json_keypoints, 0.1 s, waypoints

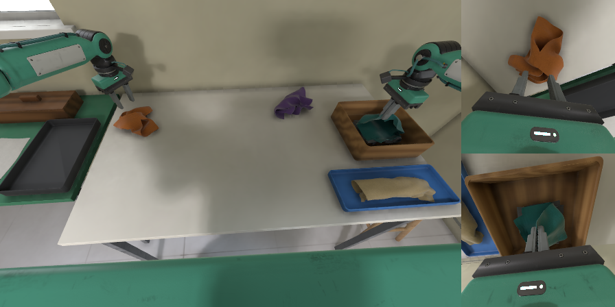R 622 -578 107, 0 1 -100, 100 8 0, 3. L 746 365 106, 1 0 -100, -82 58 -1, 42. Head -3 53. Camera 130 -5 572, 60 -3 -80, -5 -100 0
{"right": {"points": [622.0, -579.3, 227.1, 610.8, -579.1, 107.0, 633.5, -577.2, 107.1]}, "left": {"points": [745.0, 365.3, 226.0, 720.5, 383.0, 105.8, 771.2, 347.0, 106.2]}, "head": [-0.050, 0.923]}

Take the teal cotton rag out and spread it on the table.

{"right": {"points": [628.6, -583.1, 258.7, 618.2, -583.3, 138.7, 638.5, -582.0, 138.6]}, "left": {"points": [744.7, 366.1, 225.9, 720.1, 383.4, 105.7, 770.8, 347.5, 106.2]}}
